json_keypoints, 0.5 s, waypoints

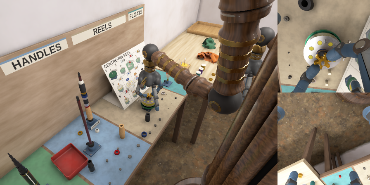R 506 7 185, 0 0 -100, 0 100 0, 195, tips 0 -110 179, 109 0 179, 0 109 179, -109 0 179. L 381 492 94, 0 -1 -100, -63 78 0, 25, tips 0 21 164, 116 0 177, 1 -24 163, -116 0 177. Base. Camera -391 301 764, 74 24 -63, 31 -95 0
{"right": {"points": [505.8, 7.6, 304.8, 505.6, -100.3, 185.0, 505.6, 115.1, 184.6], "thumb": [0.0, -109.6, 178.9], "index": [109.4, 0.0, 179.0], "middle": [0.0, 109.4, 179.0], "ring": [-109.4, 0.0, 179.0]}, "left": {"points": [381.0, 492.5, 214.0, 366.4, 509.6, 93.9, 394.9, 474.3, 94.0], "thumb": [0.0, 21.0, 163.7], "index": [116.2, -0.2, 177.1], "middle": [1.4, -24.0, 163.4], "ring": [-115.8, 0.1, 176.9]}, "base": [0.0, 0.0, 0.000]}

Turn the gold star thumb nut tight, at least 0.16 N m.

{"right": {"points": [505.5, 7.1, 305.0, 505.2, -100.7, 185.0, 505.3, 114.7, 184.9]}, "left": {"points": [380.7, 492.8, 222.4, 354.3, 495.9, 102.4, 407.2, 489.5, 102.4], "thumb": [0.0, 26.7, 162.3], "index": [127.2, -0.2, 171.1], "middle": [0.5, -25.7, 161.5], "ring": [-126.8, 0.1, 170.9]}, "base": [-0.1, 0.0, 0.000]}
